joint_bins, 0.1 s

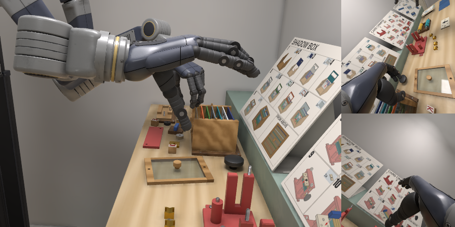R joints -4 34 73 96 48 -87 -75, 527 -404 293, 70 12 -71, 70 12 71, 96, tips 15 -12 123, 21 106 124, 4 106 125, -13 107 122, -28 104 102. L joints 4 17 -31 96 19 -65 -18, 494 -16 170, 17 -7 -98, -69 71 -17, 34, tips 15 -22 124, 24 -71 125, 6 -71 125, -10 -41 65, -22 -39 60. Torso joints 721. Base. Camera 484 -836 406, -4 95 -31, 100 6 3

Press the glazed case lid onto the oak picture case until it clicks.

128 128 128 128 128 128 128 255 128 128 128 128 128 128 128 128 128 128 128 128 128 128 128 124 136 126 121 138 123 122 89 128 128 128 128 128 128 128 128 128 128 128 128 128 128 128 128 128 128 128
